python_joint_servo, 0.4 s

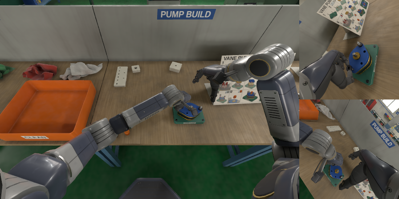R joints 56 56 -53 114 58 -97 10, 463 -221 301, 0 0 -100, 92 39 0, 95, tips 15 -8 124, 23 102 125, 6 102 125, -10 40 66, -21 39 59. L joints -14 47 -53 63 22 -58 17, 515 -175 92, 6 2 -100, -71 70 -3, 8, tips 17 -31 106, 18 -62 108, 7 -45 64, -10 -42 57, -22 -41 52. Torso joints 653. Base. Head 0 53. Camera 108 -2 706, 60 0 -80, 0 -100 0
right.servo_j([0.978, 0.985, -0.921, 1.994, 1.006, -1.695, 0.177])
right.gripper.move(0.095)
right.move_thumb(0.015, -0.008, 0.124)
right.move_index(0.023, 0.102, 0.125)
right.move_middle(0.006, 0.102, 0.125)
right.move_ring(-0.010, 0.040, 0.066)
right.move_little(-0.021, 0.039, 0.059)
left.servo_j([-0.244, 0.817, -0.927, 1.092, 0.381, -1.007, 0.301])
left.gripper.move(0.008)
left.move_thumb(0.017, -0.031, 0.106)
left.move_index(0.018, -0.062, 0.108)
left.move_middle(0.007, -0.045, 0.064)
left.move_ring(-0.010, -0.042, 0.057)
left.move_little(-0.022, -0.041, 0.052)
torso.move(0.653)
base.move(0.000, 0.000, 0.000)
head.move(-0.001, 0.926)

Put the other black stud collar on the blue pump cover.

right.move_thumb(0.015, -0.008, 0.125)
right.move_index(0.023, 0.102, 0.126)
right.move_little(-0.021, 0.039, 0.060)
left.servo_j([-0.247, 0.811, -0.928, 1.081, 0.377, -0.992, 0.301])
left.gripper.move(0.000)
left.move_thumb(0.018, -0.033, 0.105)
left.move_index(0.018, -0.057, 0.106)
left.move_little(-0.021, -0.041, 0.052)
